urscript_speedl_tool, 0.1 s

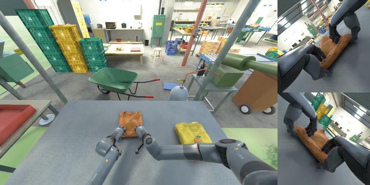R -4 735 328, -12 96 26, -39 -29 88, 44, tips 17 17 124, 26 77 125, 6 78 125, -15 78 121. L -130 736 319, 9 96 26, -32 28 -91, 44, tips 17 -17 123, 26 -77 124, 6 -78 125, -15 -78 121. Base. Head 0 42. Camera 761, 0 67 74, 100 0 0

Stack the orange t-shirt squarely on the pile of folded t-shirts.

speedl(in_tool([-0.004, 0.018, 0.002, 0.00, 0.00, 0.00]), a=5) # right
rq_move(155) # right
set_thumb([-0.002, 0.079, -0.001]) # right
set_index([-0.013, -0.060, 0.000]) # right
set_middle([0.000, -0.051, 0.000]) # right
set_ring([0.003, -0.050, 0.000]) # right
speedl(in_tool([-0.005, -0.019, 0.003, 0.00, 0.00, 0.00]), a=5) # left
rq_move(151) # left
set_thumb([-0.003, -0.059, -0.001]) # left
set_index([-0.003, 0.040, 0.000]) # left
set_middle([0.000, 0.046, 0.001]) # left
set_ring([0.002, 0.050, 0.000]) # left
set_base([0.000, 0.000, 0.00])
set_head([0.00, 0.00])
